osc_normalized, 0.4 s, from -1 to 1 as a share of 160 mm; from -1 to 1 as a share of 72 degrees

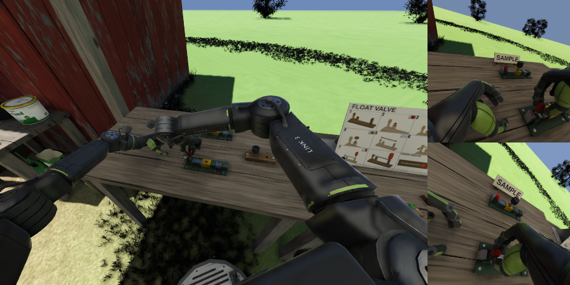R 545 -58 68, -6 4 -100, 66 -75 -7, 10, tips 16 31 124, 24 56 125, 6 56 125, -10 43 56, -22 42 51. L 613 32 57, -38 -67 -64, -87 50 -1, 34, tips 15 -22 124, 24 -72 126, 6 -72 126, -10 -41 66, -21 -40 60. Base. Head -18 43. Camera 102 -25 537, 69 -23 -68, -31 -95 0

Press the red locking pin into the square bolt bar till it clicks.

[0.004, -0.001, 0.086, 0.000, 0.000, 0.000, 1.00, 0.000, 0.000, 0.000, 0.000, 0.000, 0.000, 0.000, 0.000, 0.000, 0.000, 0.000, 0.000, 0.000, 0.000, 0.000, 0.002, -0.001, -0.002, 0.000, 0.000, 0.000, 0.28, 0.000, 0.000, 0.000, 0.000, 0.000, 0.000, 0.000, 0.000, 0.000, 0.000, 0.000, 0.000, 0.000, 0.000, 0.000, 0.000, 0.000, 0.000, 0.000, 0.000]
